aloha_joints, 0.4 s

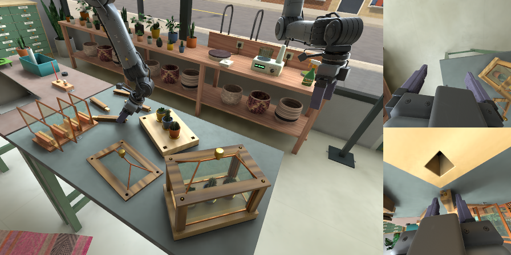R joints -25 45 -55 76 1 -63 -3, -44 -461 26, -22 -55 -81, 93 -38 0, 42. L joints -2 8 -22 110 3 -98 40, 421 159 297, 15 6 -99, 35 -94 0, 94. Torso joints 771. Base. Camera 801 -482 607, -72 33 -61, 37 93 8
[-0.028, 0.142, -0.376, 1.918, 0.060, -1.719, 0.693, 1.00, -0.444, 0.777, -0.962, 1.330, 0.023, -1.091, -0.056, 0.45, 0.771, 0.000, 0.000, 0.000]

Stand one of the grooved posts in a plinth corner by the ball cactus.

[-0.028, 0.142, -0.376, 1.919, 0.060, -1.719, 0.693, 1.00, -0.440, 0.771, -0.966, 1.320, 0.026, -1.087, -0.058, 0.00, 0.771, 0.000, 0.000, 0.000]
